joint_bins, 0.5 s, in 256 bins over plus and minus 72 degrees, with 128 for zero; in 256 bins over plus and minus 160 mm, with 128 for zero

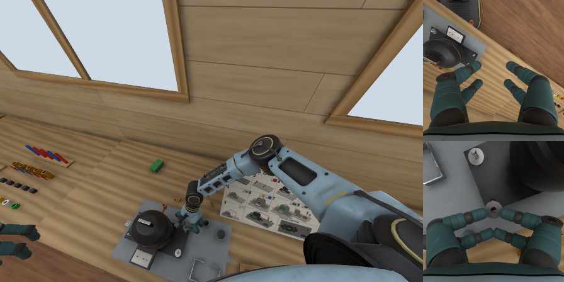R joints 71 9 -126 82 93 -38 33, 326 28 45, -20 25 -95, 79 61 0, 15, tips 19 -15 109, 19 16 109, -19 6 108, -19 -7 108. L joints 66 109 -67 129 97 -86 -68, 308 414 352, -2 -2 -100, 0 100 -2, 40, tips 18 28 131, 19 -28 131, -19 -28 131, -19 28 131. Torso joints 921. Base. Camera 130 -20 773, 67 -20 -72, -28 -96 0

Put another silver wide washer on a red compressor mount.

126 126 128 126 127 129 129 0 128 128 128 128 128 128 128 128 128 128 128 128 128 128 128 128 128 128 128 92 128 128 128 128 128 128 128 128 128 128 128 128 128 128 128 128
